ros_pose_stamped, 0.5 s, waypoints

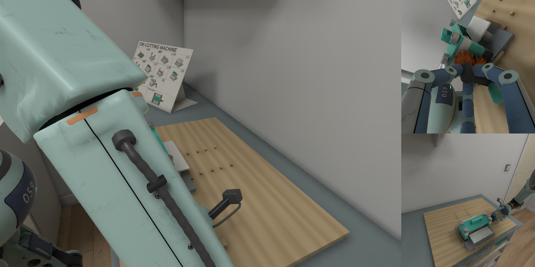R 378 -214 932, 0 98 -21, 0 -21 -98, 18, tips 0 -18 146, 14 8 146, -15 9 146. Base. Camera 308 -504 1237, 37 79 -49, 91 -41 3
pose: {position: {x: 0.3775, y: -0.2137, z: 0.9317}, orientation: {x: -0.779, y: 0.002, z: 0.000, w: 0.627}}
gripper: {position: 0.0184}
thumb: {thumb_x: 0.0000, thumb_y: -0.0180, thumb_z: 0.1461}
index: {index_x: 0.0142, index_y: 0.0081, index_z: 0.1459}
middle: {middle_x: -0.0150, middle_y: 0.0085, middle_z: 0.1461}
base: {forward: 0.0000, left: 0.0000, turn_left: 0.000}

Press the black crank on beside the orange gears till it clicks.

pose: {position: {x: 0.3774, y: -0.2089, z: 0.9311}, orientation: {x: -0.779, y: 0.005, z: 0.009, w: 0.627}}
gripper: {position: 0.0030}
thumb: {thumb_x: 0.0000, thumb_y: -0.0087, thumb_z: 0.1420}
index: {index_x: 0.0021, index_y: 0.0020, index_z: 0.1398}
middle: {middle_x: -0.0019, middle_y: 0.0005, middle_z: 0.1391}
base: {forward: 0.0001, left: 0.0000, turn_left: 0.000}
